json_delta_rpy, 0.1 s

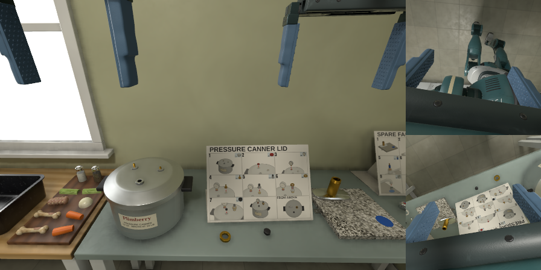R 399 -114 1407, 0 0 -100, 0 100 0, 110. L 301 181 1419, 0 0 -100, 0 -100 0, 110. Base. Head 9 25. Camera 119 14 1441, 90 14 -42, 16 -99 0

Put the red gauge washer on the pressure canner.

{"base": {"forward": 26.0, "left": -7.6, "turn_left": 0.6}}
